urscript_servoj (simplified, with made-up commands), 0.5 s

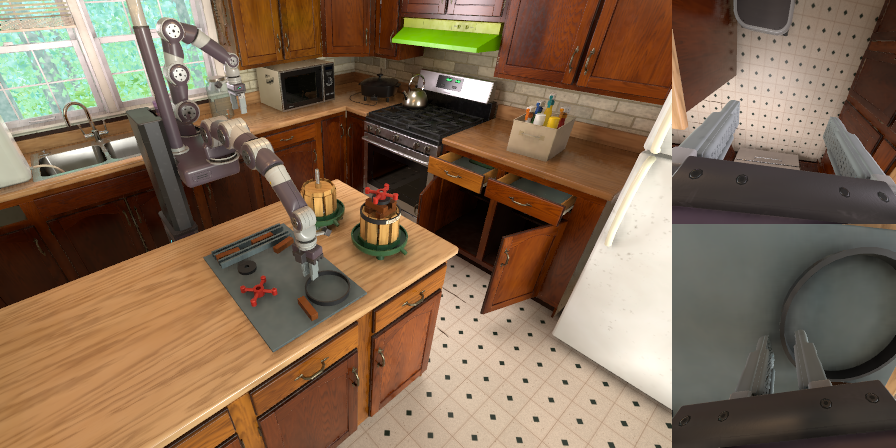R joints 87 78 9 42 0 49 77, 87 -747 957, 1 -4 -100, 26 -96 4, 26. L joints 0 2 -8 134 1 51 -1, 319 186 1272, 0 -1 -100, 1 100 -1, 94. Torso joints 895. Base. Camera -373 -1528 1777, 49 66 -57, 79 -61 -3
right: servoj([1.5243, 1.3633, 0.1581, 0.7259, 0.0072, 0.8554, 1.3464])
right: rq_move(185)
left: servoj([0.0045, 0.0374, -0.1332, 2.3436, 0.0100, 0.8893, -0.0228])
left: rq_move(0)
set_torso([0.895])
set_base([0.000, 0.000, 0.0000])

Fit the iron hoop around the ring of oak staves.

right: servoj([1.5241, 1.4116, 0.1445, 0.6902, 0.0071, 0.8552, 1.3466])
set_base([0.000, 0.000, -0.0001])
